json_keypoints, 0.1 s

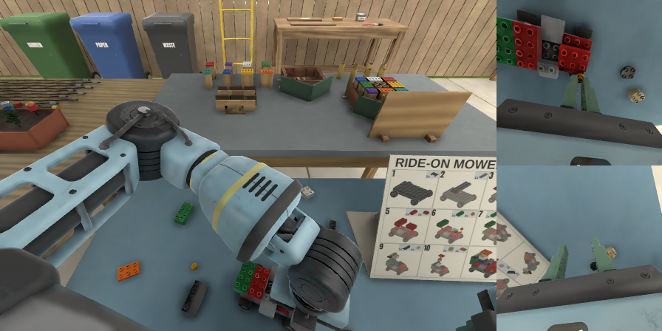R 359 -281 862, 0 -1 -100, -100 3 0, 41. L 333 -23 818, 0 0 -100, -4 -100 0, 8. Base. Head 20 43. Camera 198 28 1298, 69 25 -68, 34 -94 0
{"right": {"points": [359.2, -280.0, 982.0, 389.7, -281.7, 862.0, 328.9, -280.0, 862.0]}, "left": {"points": [332.5, -23.3, 938.3, 332.2, -37.5, 818.4, 333.2, -9.3, 818.3]}, "base": [0.0, 0.0, 0.000], "head": [0.346, 0.751]}

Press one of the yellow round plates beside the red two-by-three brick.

{"right": {"points": [359.3, -280.0, 982.1, 389.9, -281.7, 862.2, 329.1, -279.9, 862.1]}, "left": {"points": [333.8, -23.5, 927.1, 333.6, -33.7, 807.1, 334.3, -13.7, 807.0]}, "base": [0.0, 0.1, 0.000]}
